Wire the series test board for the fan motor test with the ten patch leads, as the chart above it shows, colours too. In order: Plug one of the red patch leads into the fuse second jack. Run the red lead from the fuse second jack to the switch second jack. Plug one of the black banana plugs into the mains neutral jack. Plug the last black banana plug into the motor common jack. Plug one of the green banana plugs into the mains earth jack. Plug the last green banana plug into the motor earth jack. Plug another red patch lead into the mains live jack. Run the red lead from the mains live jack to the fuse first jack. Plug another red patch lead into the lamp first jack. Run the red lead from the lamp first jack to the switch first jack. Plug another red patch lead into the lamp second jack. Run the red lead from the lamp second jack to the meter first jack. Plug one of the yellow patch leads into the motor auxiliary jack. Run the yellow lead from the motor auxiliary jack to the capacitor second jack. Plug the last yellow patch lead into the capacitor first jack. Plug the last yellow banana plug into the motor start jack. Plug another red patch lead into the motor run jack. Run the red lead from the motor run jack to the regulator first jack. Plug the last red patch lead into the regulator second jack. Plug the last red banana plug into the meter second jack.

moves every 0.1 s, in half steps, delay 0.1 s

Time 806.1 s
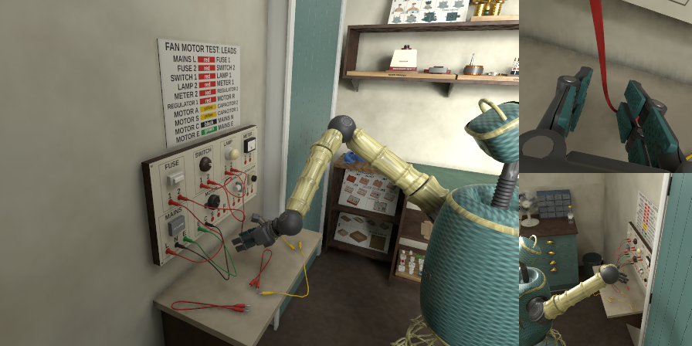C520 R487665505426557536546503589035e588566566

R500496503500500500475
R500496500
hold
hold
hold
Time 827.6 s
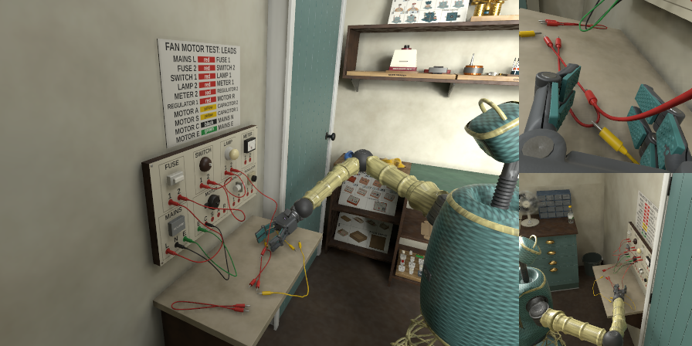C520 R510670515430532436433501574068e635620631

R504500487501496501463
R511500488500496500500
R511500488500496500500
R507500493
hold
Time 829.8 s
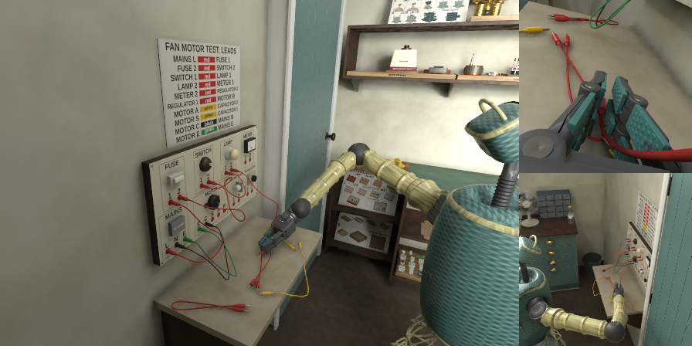C520 R510672510435538434429501571010e629610626

R510476504503508497500
R524456509505518494500
R537456516505530494500
R540466521503542494500e539540523
R540472527500552497500e526514513
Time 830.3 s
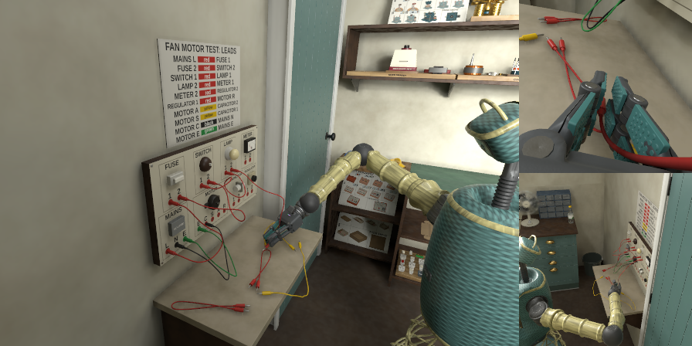C520 R516665513427543447442501582010e635611629

R544474535500560500500e513488504
R545478545499566504500e500468494
R541484561497572509500e481460485
R533486573498576511500e463468478
R529484580500580511500
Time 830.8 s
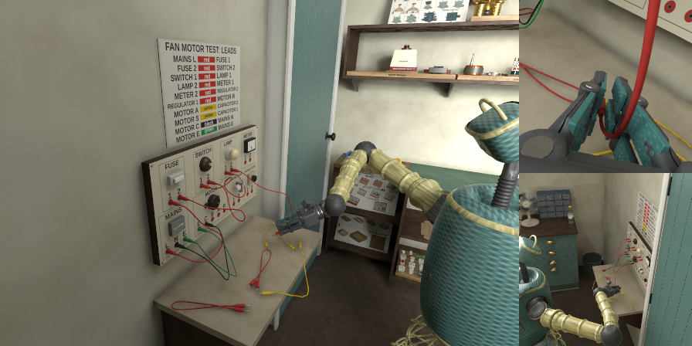C520 R527659526409540496497503600010e638609630

R528482581502580510500
R529484568503568508500
R528488551503552506500e452486472
R519492529503530503500e471496484
R507498510
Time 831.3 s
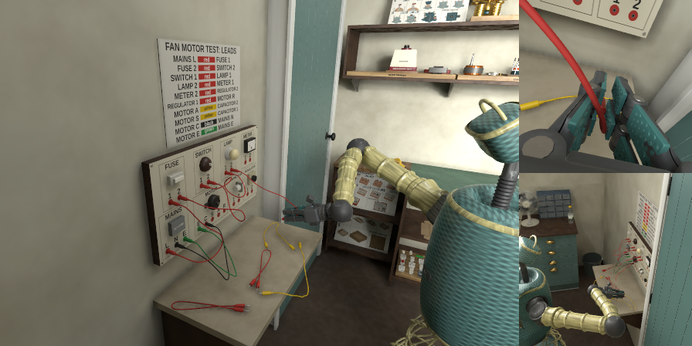C520 R535655544419533548552503585010e626603623

hold
hold
R497472500503500503500
R494440503504500507500
R494412503506498508500e529470508
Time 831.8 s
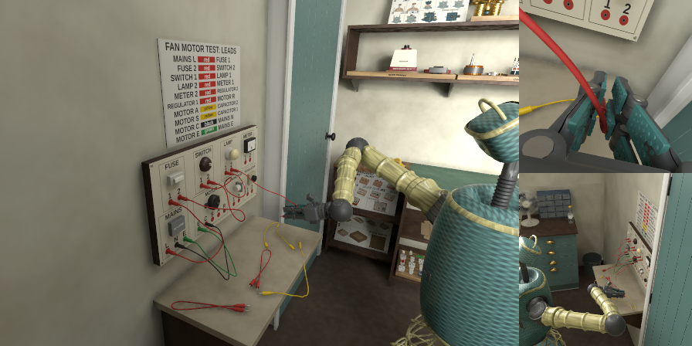C520 R535651545419531551554502584010e625602622

R493396504506496511500e534472507
R486388506508496515500e531470505
R477388504510496518500e523466499
R469392501513496521500e514468494
R460394501513496524500e507472493
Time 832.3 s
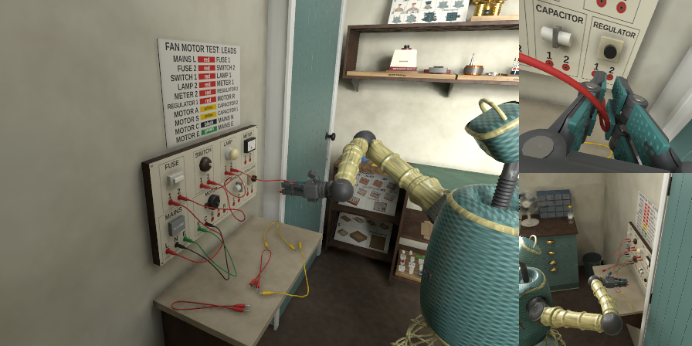C520 R531623546415517550551503586010e633594623

R449402504513496524500e500478492
R435412510513496524500e493484490
R417440521509496517500
R406468530506496508500e488468481
R419488528504498504500e491456475
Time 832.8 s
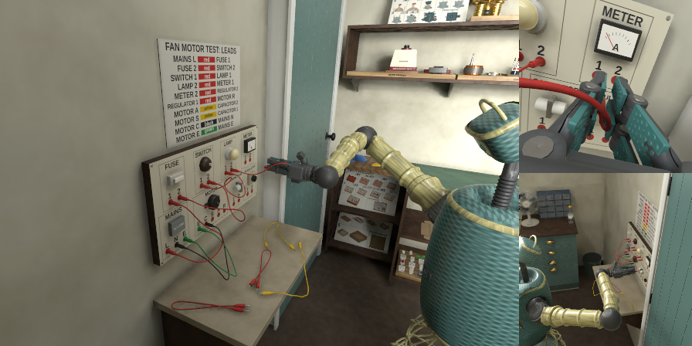C520 R513601550412496548548503588010e632587620

R444496521e494464480
R471500511e495484490
Re499498499
hold
hold
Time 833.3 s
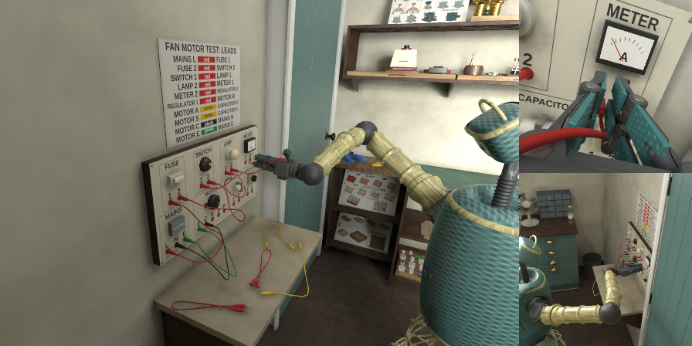C520 R503600554412495548547502588010e630581616

hold
hold
R493502496500500503500e498466482
R486500495502500504500e493444466
R487496493e494462475
R492498500
